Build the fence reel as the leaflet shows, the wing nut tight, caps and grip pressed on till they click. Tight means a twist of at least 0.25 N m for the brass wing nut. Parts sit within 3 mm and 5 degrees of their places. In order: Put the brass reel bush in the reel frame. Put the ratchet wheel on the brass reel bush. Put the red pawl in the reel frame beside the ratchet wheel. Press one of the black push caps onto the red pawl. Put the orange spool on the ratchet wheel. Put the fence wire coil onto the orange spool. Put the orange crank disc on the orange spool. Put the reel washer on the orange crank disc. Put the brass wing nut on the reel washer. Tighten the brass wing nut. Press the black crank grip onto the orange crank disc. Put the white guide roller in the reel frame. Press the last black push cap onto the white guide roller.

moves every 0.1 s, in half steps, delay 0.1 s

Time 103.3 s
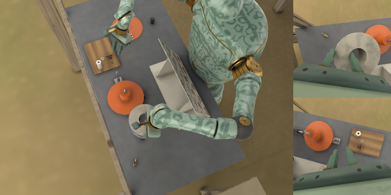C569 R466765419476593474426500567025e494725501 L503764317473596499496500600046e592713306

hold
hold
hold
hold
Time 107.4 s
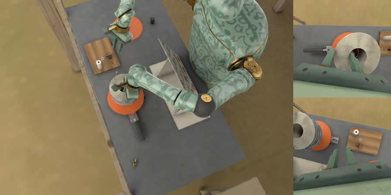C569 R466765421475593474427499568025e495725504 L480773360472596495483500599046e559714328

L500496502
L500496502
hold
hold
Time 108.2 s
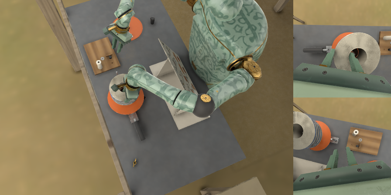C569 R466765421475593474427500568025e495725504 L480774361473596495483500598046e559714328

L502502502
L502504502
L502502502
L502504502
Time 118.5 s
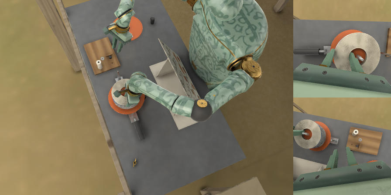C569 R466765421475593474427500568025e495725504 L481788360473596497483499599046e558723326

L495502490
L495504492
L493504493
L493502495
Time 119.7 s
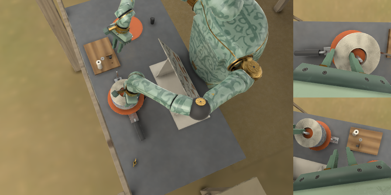C569 R467765421475593474427499568025e495725504 L480788360474596495484500599046e556723328

L493502509
L495502510
L497502510
L499502510
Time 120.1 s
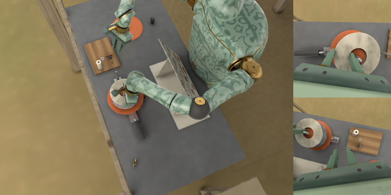C569 R466765421475593474427499568025e495725504 L479788360474596495483501599046e556722328

L501500510
L501500512
L503500512
L503502514
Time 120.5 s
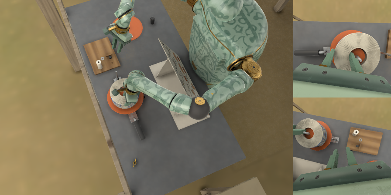C569 R466765421475593474427499568025e495725504 L479788361473596494482501598046e556722328

L505500512
L505500510
L507502509
hold
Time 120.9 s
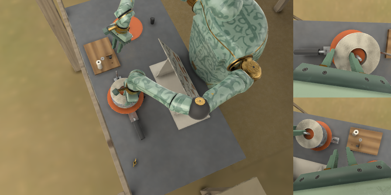C569 R466765421475593474427500568025e495725504 L480788361473596494482501598046e556722328

L509500507
L510500505
L512502505
hold
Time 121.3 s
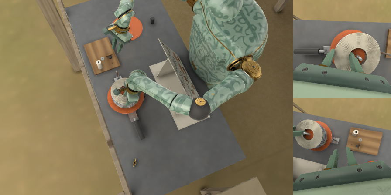C569 R466765421476593474427500568025e495725504 L480788362472596494482500598046e557722327

L508500501
L510500499
L510502497
L510502495
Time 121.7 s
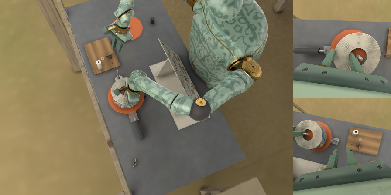C569 R466765421476593474427500568025e495725504 L481788362472596495482500598046e557722327

L507502493
L507502491
L507502491
L505502490
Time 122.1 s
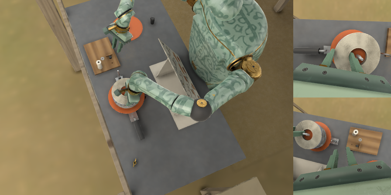C569 R466765421475593474427500568025e495725504 L481788361472596496482499598046e558722326

L505502490
L503502488
hold
L499504488
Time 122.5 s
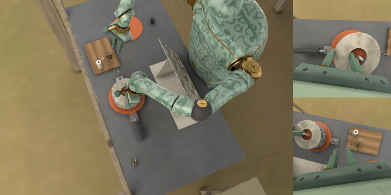C569 R466765421475593474427500568025e495725504 L482788360473596496483499599046e558723325

hold
L497502488
L497502486
L495504488
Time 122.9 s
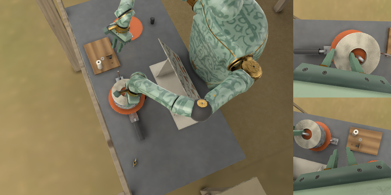C569 R466765421475593474427500568025e495725504 L481788359473596497483499599046e558723326

hold
L495502492
L493502495
L493502495
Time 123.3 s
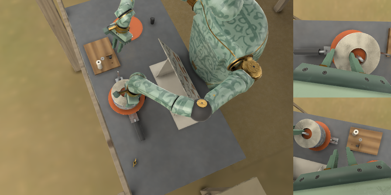C569 R466765421475593474427500568025e495725504 L481788359474596496484499599046e558723326

L494502497
L492502497
L490502499
hold
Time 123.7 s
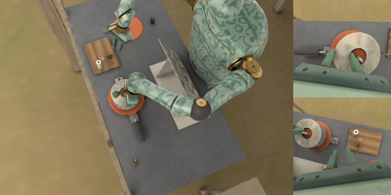C569 R467765421475593474427499568025e495725504 L480788359474596496484500599046e557723327

L492502501
L492502503
hold
L492502505
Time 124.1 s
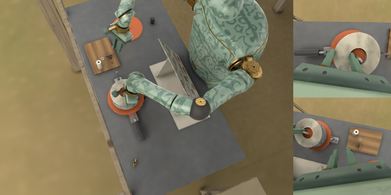C569 R467765421475593474427499568025e495725504 L480788360474596495483500599046e557723328

L495500507
L495502507
L495502509
L497502508
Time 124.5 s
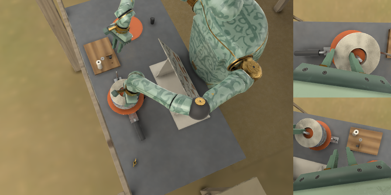C569 R466765421475593474427499568025e495725504 L479788360474596495483501599046e556723328

L497502510
L499500510
L501500512
L501500512
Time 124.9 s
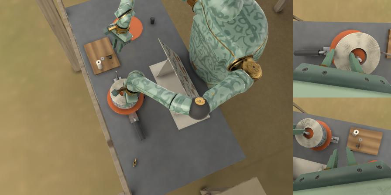C569 R466765421475593474427499568025e495725504 L479788361473596495483501598046e556722328

L503502512
L505502510
L507500509
L507500509
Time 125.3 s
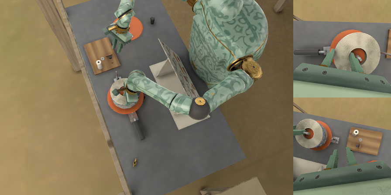C569 R466765421475593474427499568025e495725504 L480788361473596494482501598046e556722328

L509502507
L508502503
L510500501
L508500501
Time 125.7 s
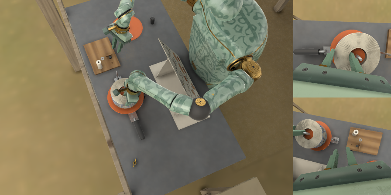C569 R466765421475593474427500568025e495725504 L480788361472596495482500598046e557722327

L506502499
L504502498
hold
L506500499500500500500
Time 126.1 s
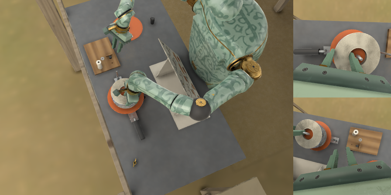C569 R466765421475593474427500568025e495725504 L480788361473596495482500598046e557722327

L504502500500498500500
L502502500500496500500
hold
L502502500500496500500
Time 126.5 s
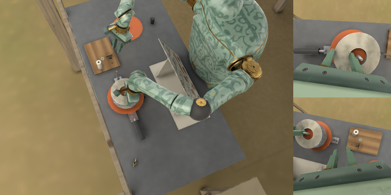C569 R466765421475593474427500568025e495725504 L481788361472596495480500598046e557722327

L502502500500500500500
L500502498500504500500
L498502496500502500500
L500502496500494500500
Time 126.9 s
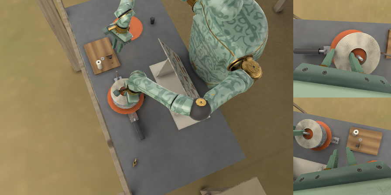C569 R466765421475593474427500568025e495725504 L480788361473596495481500598046e557722327

L500502496500492500500
hold
L498502496500504500500
L498502496500506500500
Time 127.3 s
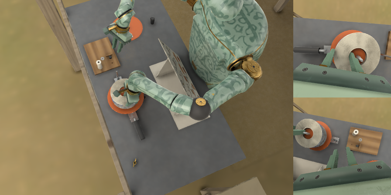C569 R466765421475593474427500568025e495725504 L480788361473596495479500598046e557723327

hold
L502502498498496502500
L502500496498492502500
L502502496
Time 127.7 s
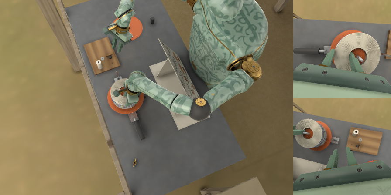C569 R466765421475593474427500568025e495725504 L480788361473596494479500598046e557723327

L500502496500502500500
L500502498500506500500
L502502496
L502502496498502500500
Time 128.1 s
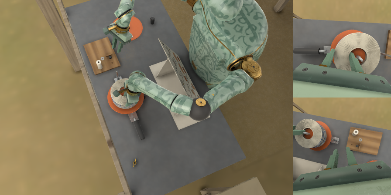C569 R466765421475593474427500568025e495725504 L480788360473596495480499598046e557723327

hold
hold
L502496500502500500500
hold
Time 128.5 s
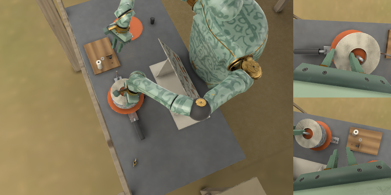C569 R466765421475593474427500568025e495725504 L480788360473596495481499598046e557723327

hold
hold
L502496502502500500500
hold
hold
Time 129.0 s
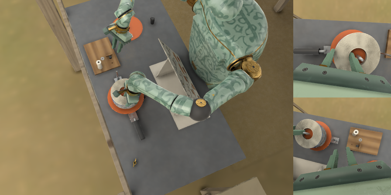C569 R466765421475593474427500568025e495725504 L480788360474596496481499598046e557723327

hold
L502498500500500502510
L502498500500500502508
L502500500500500500500
hold
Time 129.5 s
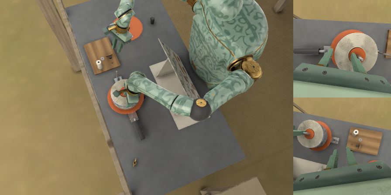C569 R466765421475593474427499568025e495725504 L481788360473596496481499598054e557723327

hold
hold
L502498500
R503500506500506500500 L500492498498498500500
R503500512500512500500 L502482496496496500500
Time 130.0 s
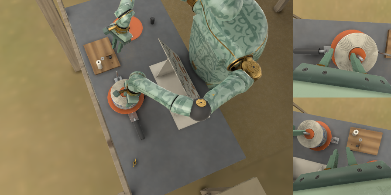C569 R466765421475593474427500568025e495725504 L481788360473596496481499598054e557723327

R504500524500522500500 L505464493
R507502532500530500500 L511448491498500500500
R507502535500534500500 L526446478498502502500
R508504539500538500500 L545454464500504502500
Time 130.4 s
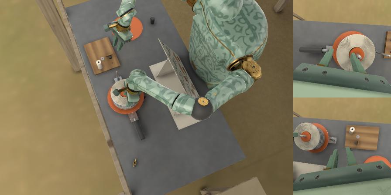C569 R467765426471593479440500580025e496725508 L482780358473596493479501598054e561717325

R508504539500538500500 L562464448500506502500
R508504539500538500508 L571470439500506502500
R508504541500538500500 L576474435498508502500
R508506543500538498518 L578476435498508502500
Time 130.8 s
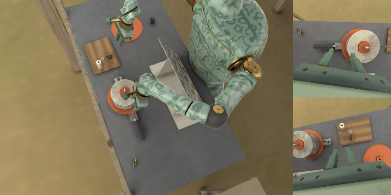C569 R468766433467593486461500592033e497725511 L493773349471595494483501598054e572714316

R508508543500538498500 L579478437500508502500
R508510543502538500500 L579478437500508502500
R506510546502538500500 L573478439500508504500
R506510546500538500500 L565480444498508504500
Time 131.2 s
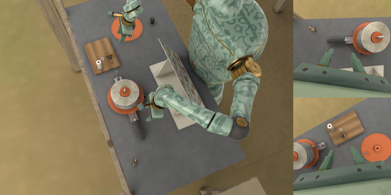C569 R470768442465594496488500599051e499725515 L509768335468595496489501599054e591714305

R506512548500538500500 L550486457498506502500
R508514547500538500500 L534492473500504500500
R506514548500540500500 L515496487
R506516548500538498500
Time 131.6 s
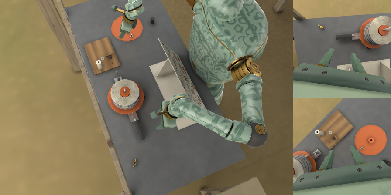C569 R471771452465594506517500599051e501726520 L519765326465594497493501600054e606717300

R506516550500538498500
R506518550500538500500
R506520550500538500500
R506522550502538500500 L502498500
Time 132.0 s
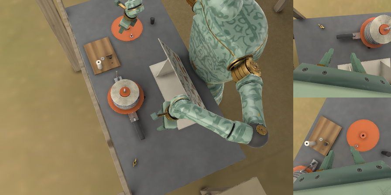C569 R473774462469594515544500590051e503728525 L520765325465594497493501600054e606717300

R507524552500538500500
R507526552500538500500
R507530552500538500500
R507532552500538500500
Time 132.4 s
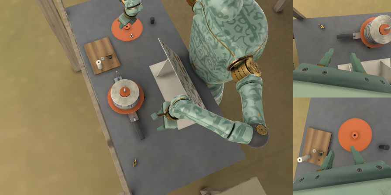C569 R474780473474594523567500574051e506731530 L520765325465594497493501600054e606717300

R505536554500538498500
R505540554500538500500
R503546552500538500500
R502552548500538500500
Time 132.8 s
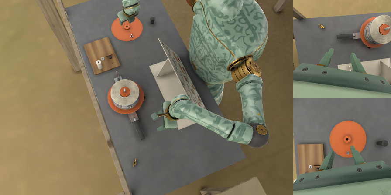C569 R475787484482594529585500553051e510735536 L520765325465594497493501600054e606717300

R500556544500536500500
R499556538500534500500
R499544528500526500500
R500530518500516500500
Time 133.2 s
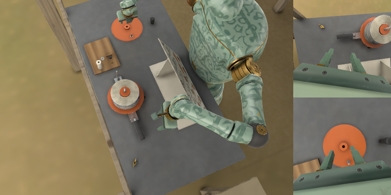C569 R475799494490594533596500528051e513740539 L520765325465594497493501600054e606717300

R501514508
R502504502
hold
hold
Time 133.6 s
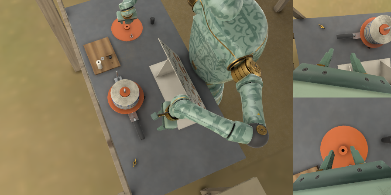C569 R475803496493594534598500521051e513742540 L520765325465594497493501600054e606717300

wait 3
R500508500
R500518500
R500528500
R500536498
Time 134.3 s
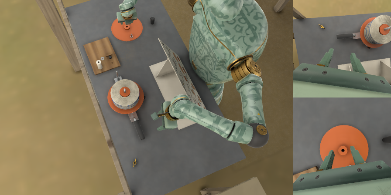C569 R475805496493594534598500522051e513742540 L520765325465594497493501600054e606717300

R500538498498502500500
R502536500
R502526502
R502516500
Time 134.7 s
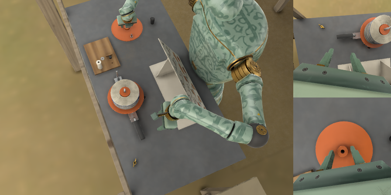C569 R475814496493594533598500521051e513746539 L520765325465594497493501600054e606717300

R500508500
R500502500
hold
R502498500500500500460
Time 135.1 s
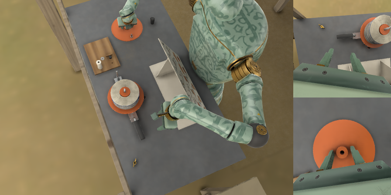C569 R475815496493594533598500521051e513746539 L520765325465594497493501600054e606717300

R502498500500500500460
R500500500500500500460
R500500500500500500490
R500500500500500500490
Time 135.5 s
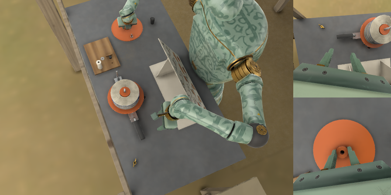C569 R475815496493594533598500521034e513746539 L520765325465594497493501600054e606717300

R500500500500498500490
hold
R502500502500500500500
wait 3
R500490500
R500476500
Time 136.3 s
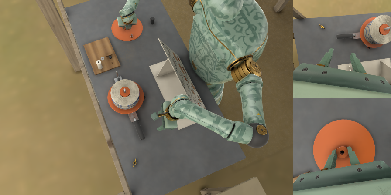C569 R475815496493594533598500521034e513746539 L520765325465594497493501600054e606717300

R500458498500498500500
R500448496500496500500
R501450488502488500500
R500460478502480500500
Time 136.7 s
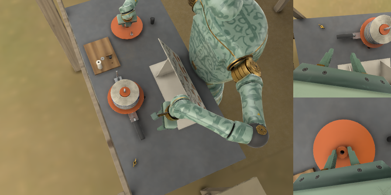C569 R475808495492594533597500523034e513744539 L520765325465594497493501600054e606717300

R497470468500470500500e489482489
R497476464500464500500
R496478460500462502500
R498480458500460500500
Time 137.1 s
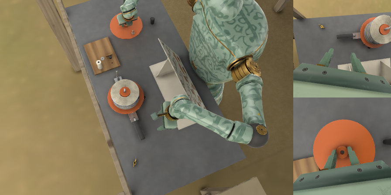C569 R474801489486594531591500541034e511740537 L520765325465594497493501600054e606717300

R498480458500460500500
R498480458500462500500
R498478458500462500500
R498476456500460500500
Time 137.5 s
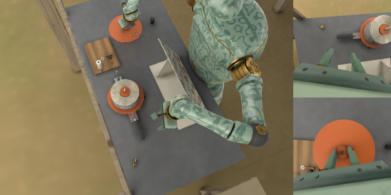C569 R473797481478594526575500566034e508739534 L520765325465594497493501600054e606717300

R500478456500460500500
R500478458498462500500
R500476456498462500500
R500476456500462500500
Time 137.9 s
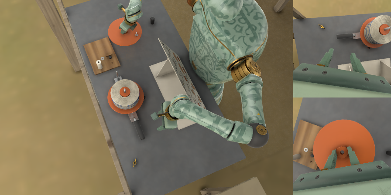C569 R473793471471594518553500585034e506737531 L520765325465594497493501600054e606717300

R500478454500460500500
R500478454500460500500
R500476454500462502500
R502476452500462502500
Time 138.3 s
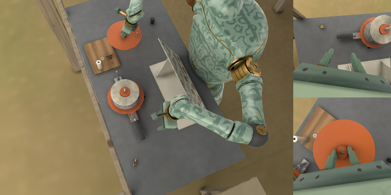C569 R473788462467594509527500596034e504735527 L520765325465594497493501600054e606717300

R502478454500462500500
R502480458500466500500
R501484468498474500500
R502488478498482500500
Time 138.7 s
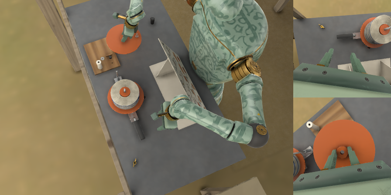C569 R473784451466594500498500600034e501733522 L520765325465594497493501600054e606717300

hold
hold
hold
hold
R501496492500494500500
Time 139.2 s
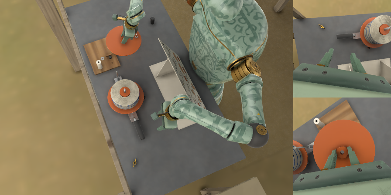C569 R473783449466594497492500600034e501733522 L520765325465594497493501600054e606717300

R502492482500486500500
R501486470500478500500
R502480460500470500500
R504478451500464500500e489486471
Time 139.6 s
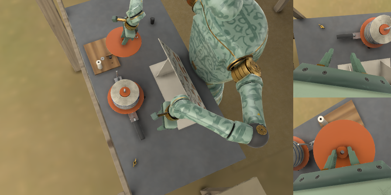C569 R473781445466594494483500599034e500732520 L520765325465594497493501600054e606717300

R503478445500460502500e489484471
R503478445500460502500
R503476445500462500500
R505476443500462500500
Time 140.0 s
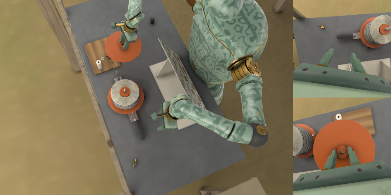C569 R473777434469594485457500590034e498730514 L520765325465594497493501600054e606717300

R505478443500460500500
R505480441498460500500
R505480441498460500500
R505482439500462500500
